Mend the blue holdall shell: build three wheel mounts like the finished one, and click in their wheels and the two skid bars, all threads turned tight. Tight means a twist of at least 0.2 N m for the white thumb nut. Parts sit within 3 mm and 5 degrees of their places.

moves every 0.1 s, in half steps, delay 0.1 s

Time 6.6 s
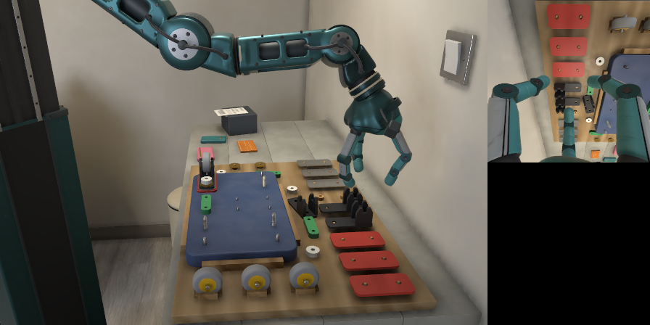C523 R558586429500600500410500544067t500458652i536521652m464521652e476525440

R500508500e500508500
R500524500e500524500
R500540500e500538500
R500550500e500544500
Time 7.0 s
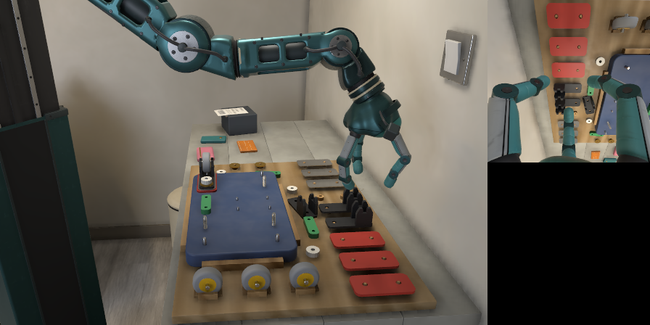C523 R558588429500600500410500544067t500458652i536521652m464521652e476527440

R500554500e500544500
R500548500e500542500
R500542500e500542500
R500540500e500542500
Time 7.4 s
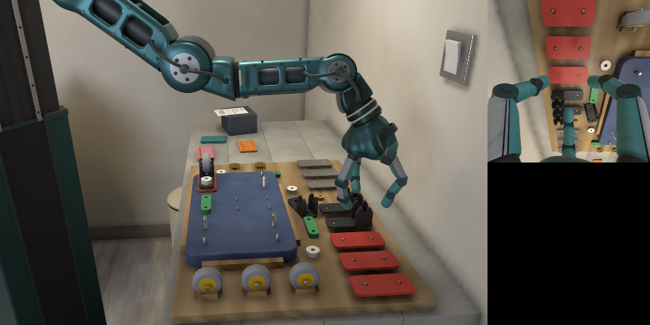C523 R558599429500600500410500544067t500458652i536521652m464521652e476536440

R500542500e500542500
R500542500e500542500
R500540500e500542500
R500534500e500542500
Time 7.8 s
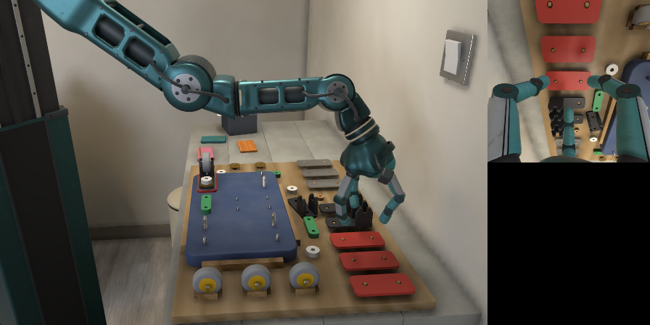C523 R558607429500600500410500544067t500458652i536521652m464521652e476545440

R500522500e500536500
hold
hold
hold
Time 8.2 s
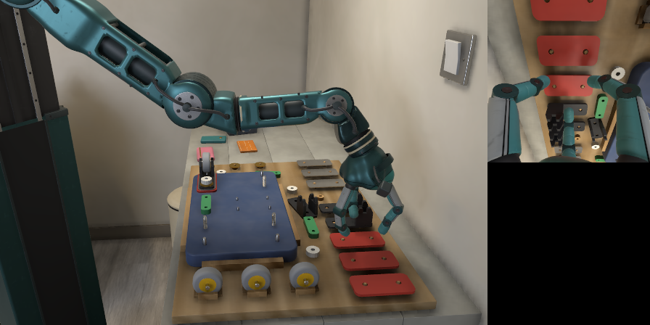C523 R558612429500600500410500544067t500458652i536521652m464521652e476552440

hold
hold
R499510498
R499520498
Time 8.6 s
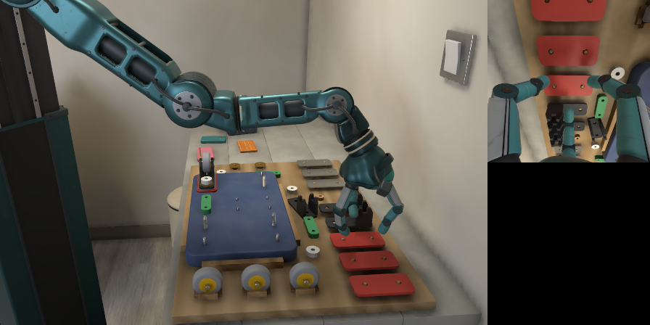C523 R558612429500600500410500544067t500458652i536521652m464521652e476551440

R499532498
R500536500
R500532500
R500520500
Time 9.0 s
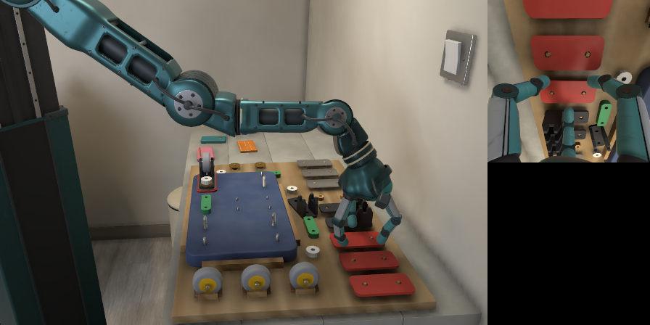C523 R557619429500600500410500544067t500458652i536521652m464521652e476551440

hold
R500502500
hold
hold
Rt500502500i498499500m502499500
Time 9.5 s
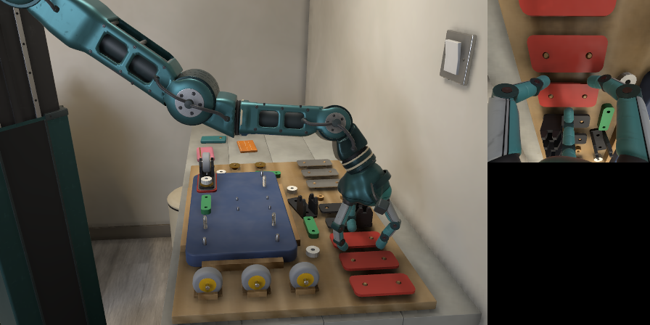C523 R558621429500600500410500544067t500458652i536521652m464521652e477550440

Rt500508500i493496500m507496500
Rt500512500i490494500m510494500
Rt500511500i490494500m510494500
Rt500500499i497499499m503498499
Rt500500499i496498498m506497498
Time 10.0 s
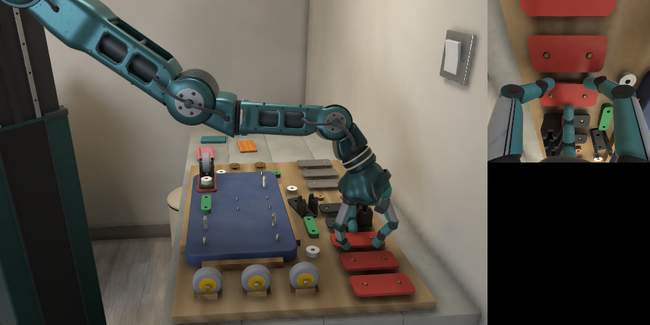C523 R558620429500600500410500544053t500467653i530517653m468519654e477550440

Rm506496497
hold
hold
hold
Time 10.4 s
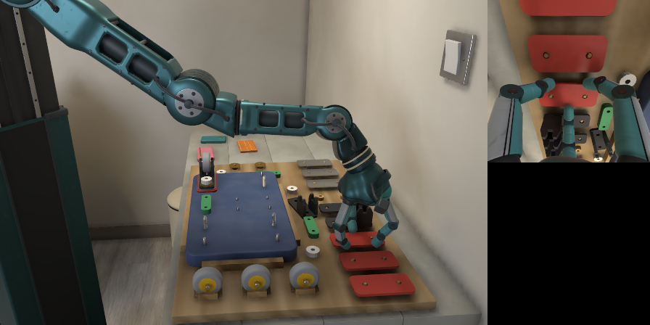C523 R558620429500600500410500544054t500466652i530517652m468519653e477550440

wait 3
R500498500
R500496500
R502492499
R500490500
R500486500
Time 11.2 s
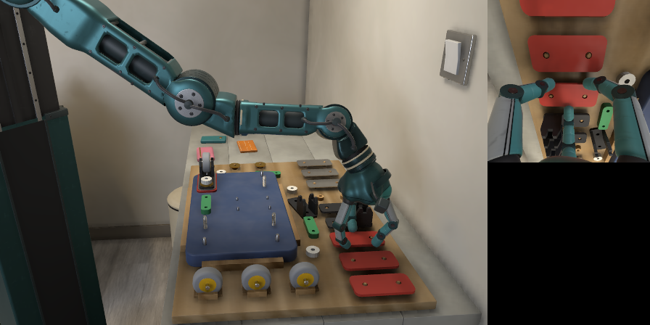C523 R558620429500600500410500544054t500466652i530517652m468519653e477550440

R500486500
R500490500
hold
hold
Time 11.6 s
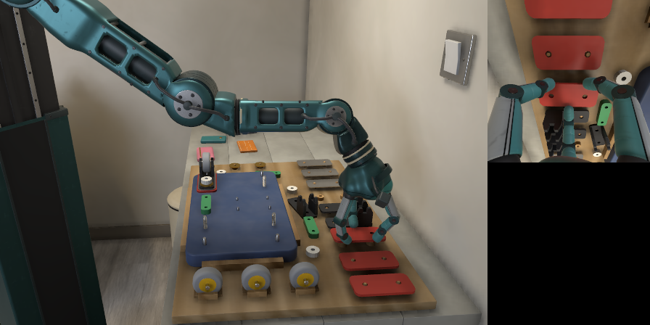C523 R558617429500600500410500544054t500466652i530517652m468519653e476551440

hold
R500498500
R500492500e502490499
R500478500e502476499
R500464500e502462499
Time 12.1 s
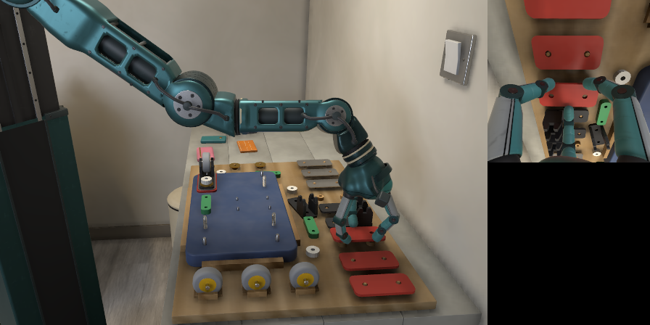C523 R557617429500600500410500544054t500466652i530517652m468519653e476550440

R500452500e500456500
R500442500e500456500
R500446500e500456500
R499454498e500456500
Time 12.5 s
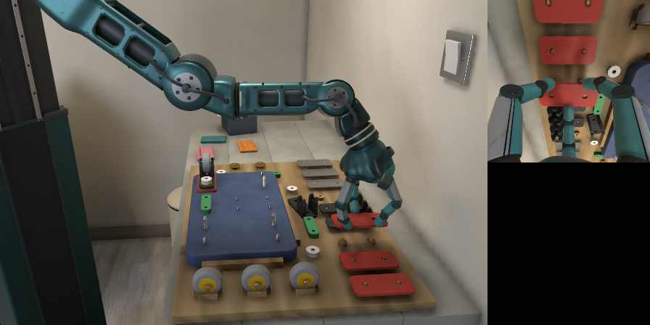C523 R558607429500600500410500544054t500466652i530517652m468519653e476542440

R497456499e500456500
R500454500e500454500
R500454500e502454499
R500456500e502454499
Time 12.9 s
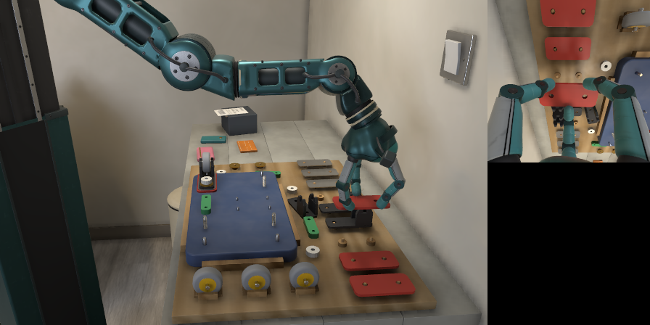C523 R558597429500600500410500544054t500466652i530517652m468519653e476533440

R498460501e500454500
R500468500e502452499
R500480500e502468499
hold
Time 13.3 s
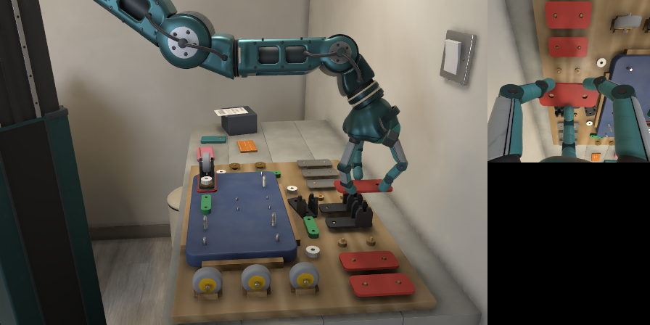C523 R557589429500600500410500544054t500466652i530517652m468519653e476523440

hold
hold
hold
R496502497500508500500
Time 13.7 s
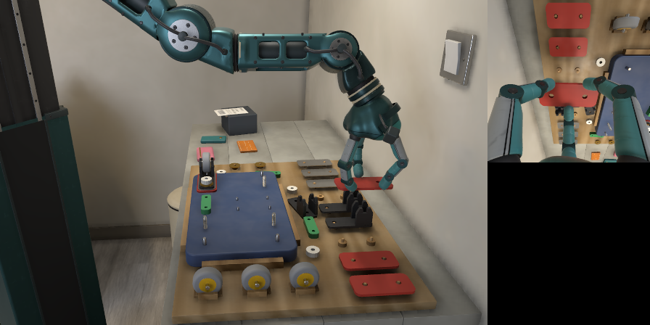C523 R558588429500600500410500544054t500466652i530517652m468519653e476521440

R491506496500516500500
R483512493500528500500
R475516491500540500500
R465520489500552500500
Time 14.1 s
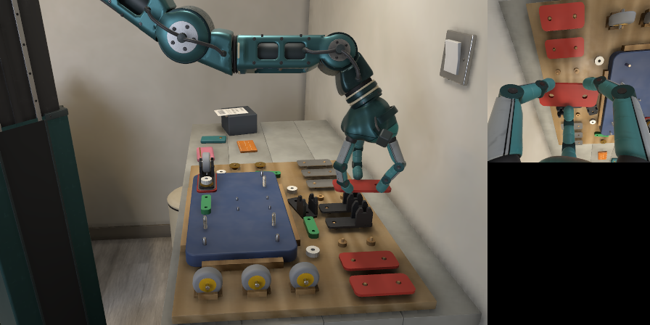C523 R556589428500600500416500554054t500466652i530517652m468519653e476522440

R458522489500560500500
R450526491500564500500
R450526495500566500500
R445526500499566503500
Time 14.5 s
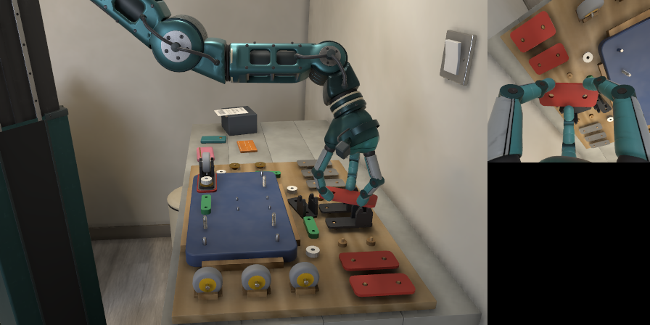C523 R547594426501600500444500583054t500466652i530517652m468519653e472527442

R446524504499566503500
R442526511501566502500
R444524514500566500500
R443524517500564500500
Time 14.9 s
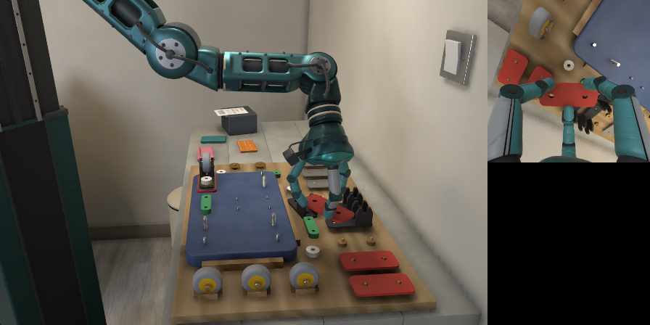C523 R536600427500600500489500599054t500466652i530517652m468519653e469530444

R447522520501560502500
R454518520501552502500
R467514518499540503500
R478512514501526502500
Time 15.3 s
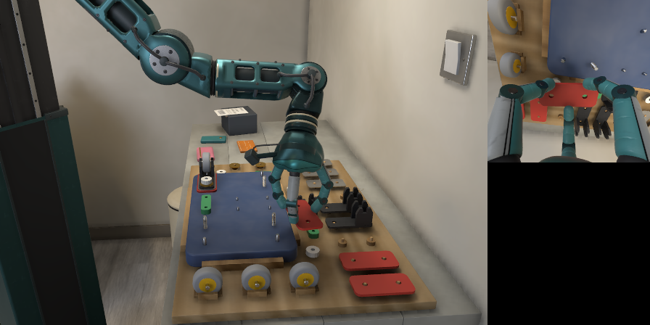C523 R525604430501600500532500595054t500466652i530517652m468519653e466533445

R488510507501514502500
R495506503
R498502501500502500500
hold
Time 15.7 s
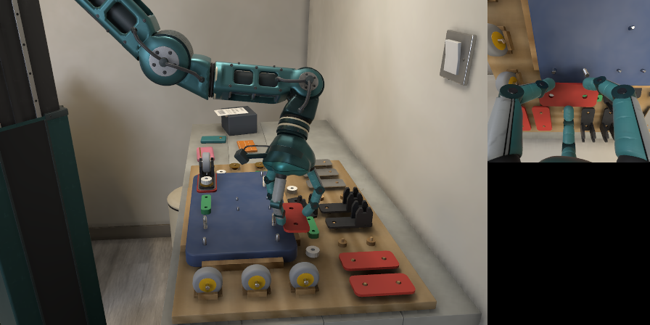C523 R521607432500600500544500590054t500466652i530517652m468519653e465533445

hold
hold
R477502499499498498500
R454504500500498496500
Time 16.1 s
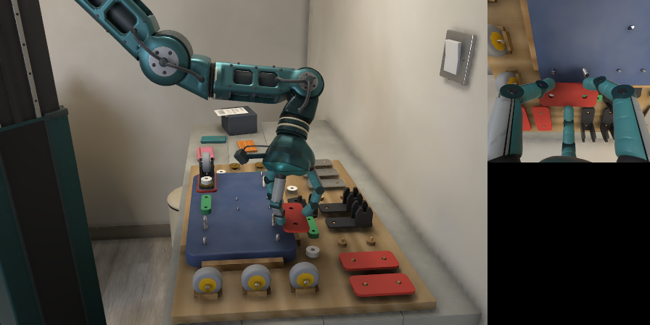C523 R521606432500600500544500590054t500466652i530517652m468519653e465533446

R451504502500498496500
R465502503
R482506501499498498500
R496512500
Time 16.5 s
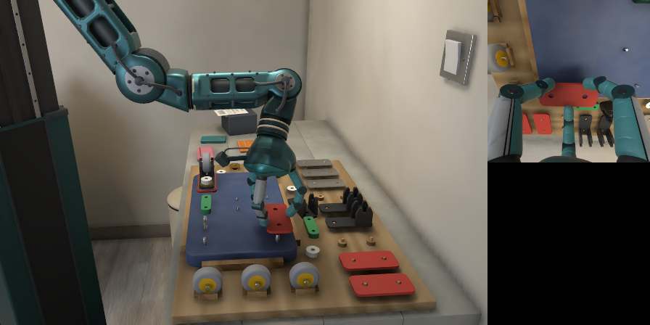C523 R513607432503600500543499590054t500466652i530517652m468519653e454541445

R503518501
R503522501
R500526500
R500530500
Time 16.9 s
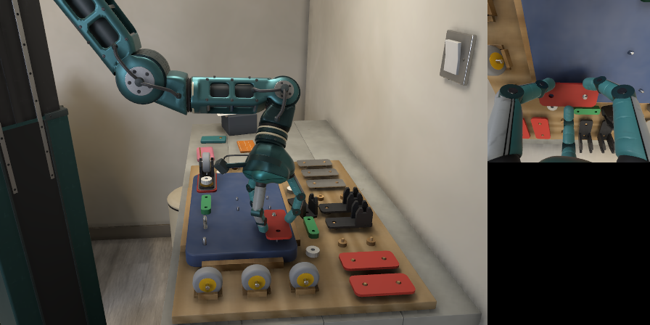C523 R513611432503600499543499590054t500466652i530517652m468519653e453541445

R500524500
R500514500
hold
hold
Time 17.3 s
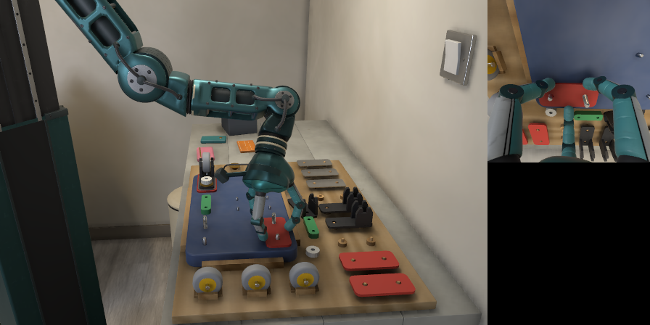C523 R513615432503600499543499590054t500466652i530517652m468519652e455540446

hold
Rt500498500i499499499m504498499
Rt500495500i503502500m500500499
Rt500493501i505503501m497502500
Ri505503501
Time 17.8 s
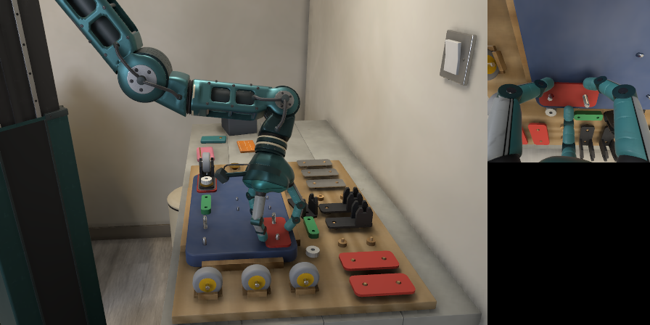C523 R513615432503600499543499590057t500463652i531518652m468519652e455541446

hold
Rt500499500
R500496500
R500492500
R505482504500496500500
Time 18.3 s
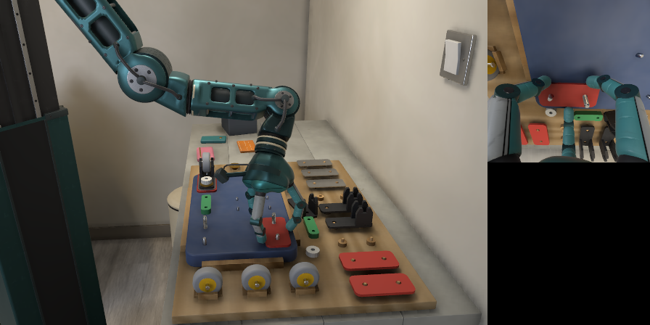C523 R513615432503600499543499590065t500459653i535520653m465520652e455541446

R511470512500488500500
R529450532500470500500
R547432554501452502500
R566422576499436503500
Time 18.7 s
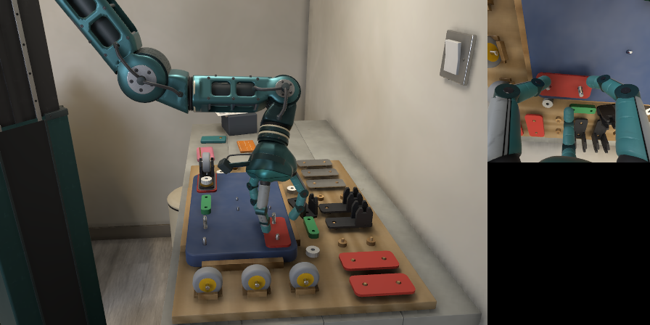C523 R515609436503600500533499594065t500459653i535520653m465520652e454541447

R574420587499428503500
R575420593500426500500
R573422597500428500500
R569422602500428500500
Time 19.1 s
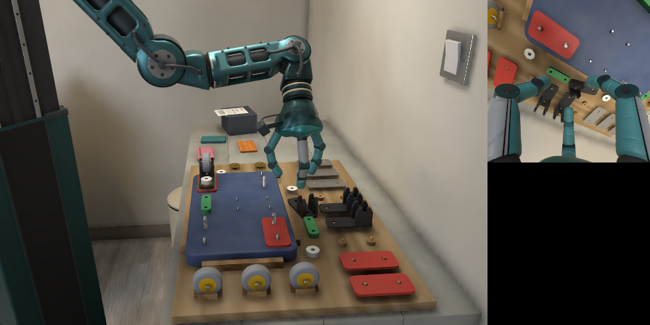C523 R530592453501600501485500599065t500459653i535520653m465520652e462535455

R566422605500430500500
R563420609500430500500
R561422608500432500500
R553428603500438500500
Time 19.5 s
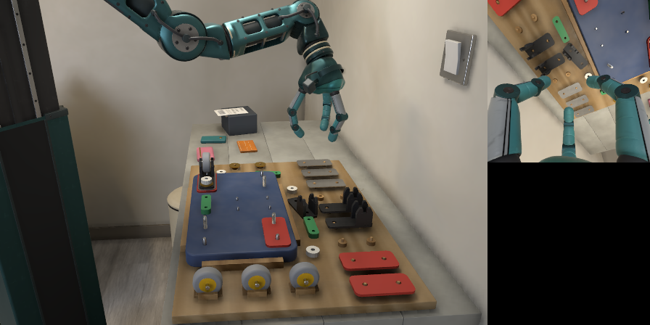C523 R543576475500600500438500578065t500459653i535520653m465520652e471523466

R545436592500446500500
R532456567500460500500
R517478541502476499500
R507494517502490499500
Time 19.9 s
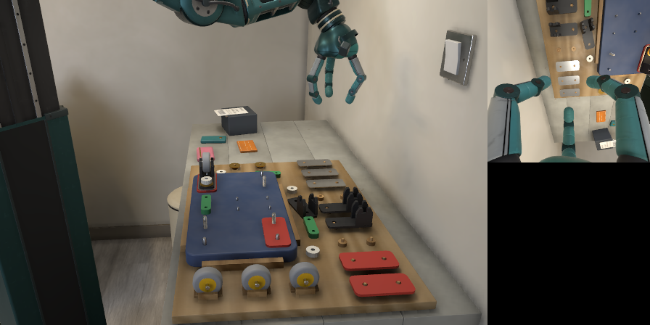C523 R553563494499600499413500549065t500459653i535520653m465520652e478509475

hold
hold
hold
R500500500
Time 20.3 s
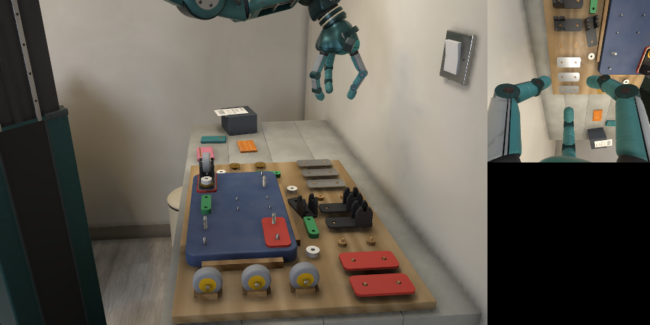C523 R554562496500600500410500544065t500459653i535520653m465520652e478507476

hold
R500502500
R500510500e499514498
R499520498e499526498
R499532498e499536498
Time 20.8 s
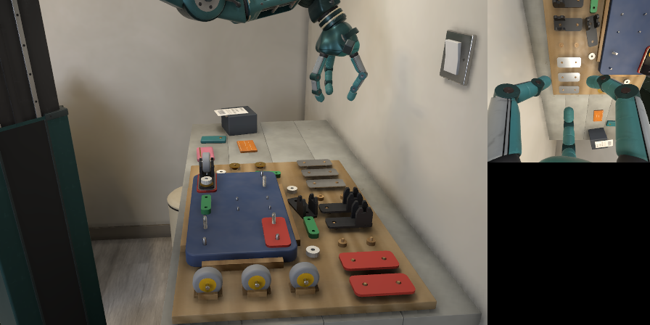C523 R554564496500600500411500545065t500459653i535520653m465520652e478508476

R500540500e500540500
R500550500e500546500
R500558500e500548500
R500556500e500548500
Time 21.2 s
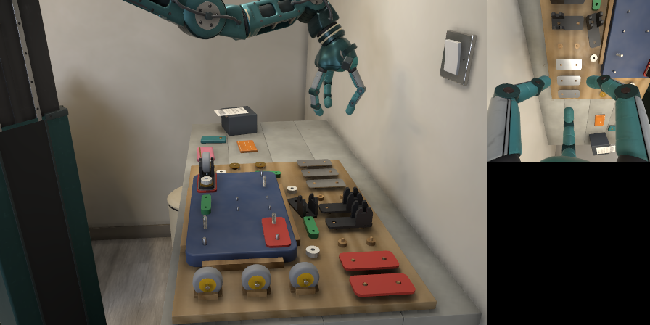C523 R554573496500600500411500545065t500459653i535520653m465520652e478516476

R500548500e500548500
R500546500e500548500
R500546500e500548500
R500546500e500548500
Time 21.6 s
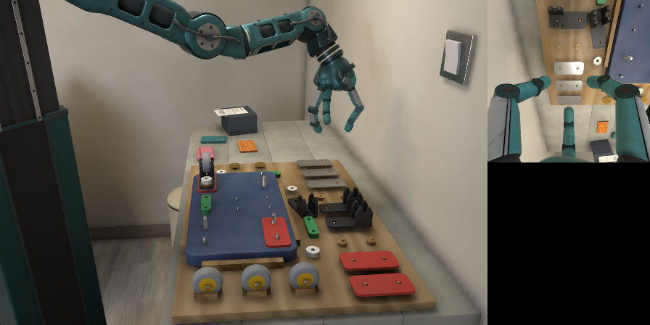C523 R554584496500600500411500545065t500459653i535520653m465520652e478526476

R500548500e500548500
R500548500e500548500
R500546500e500548500
R500544500e500548500
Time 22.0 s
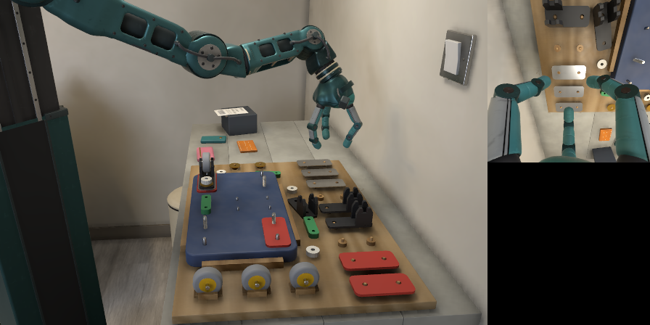C523 R554594496500600500411500545065t500459653i535520653m465520652e478536476

R500546500e500548500
R500546500e500548500
R500546500e500548500
R500548500e499548498
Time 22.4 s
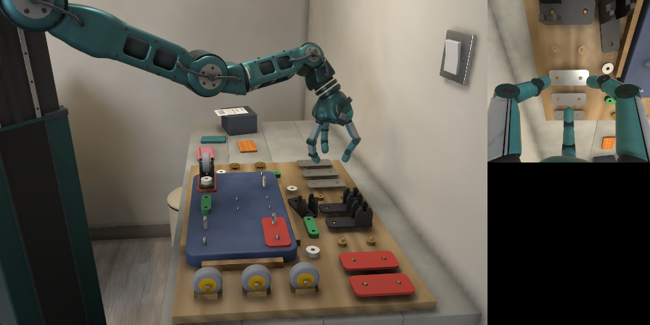C523 R554604496500600500411500545065t500459653i535520653m465520652e478546476

R500546500e499548498
R499540498e500548500
R500528500e500540500
R500518500e500524500
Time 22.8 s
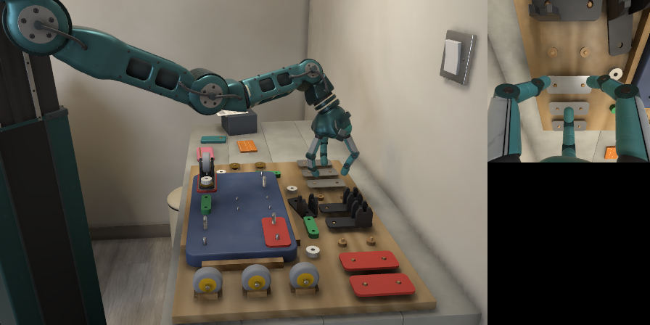C523 R554613496500600500411500545065t500459653i535520653m465520652e478556476

hold
hold
R497508499t500501500i498499500m501500500
R497518499500498500500t500503499i496498499m503498499
